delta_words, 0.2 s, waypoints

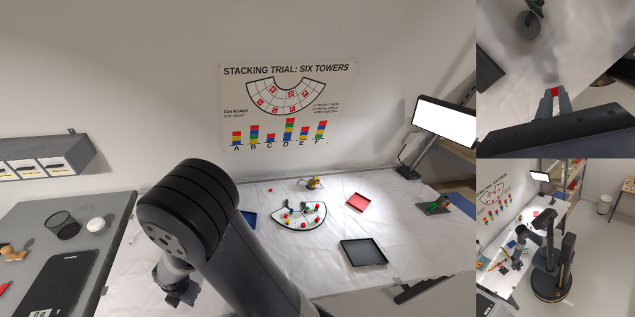R -169 723 194, -1 100 0, 92 1 -39, 14. Base. Head -8 38. Camera 758, 0 61 79, 100 0 0

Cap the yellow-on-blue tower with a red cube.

R right 33 up 19 away 25 tipaway 0 close 14 B500500500
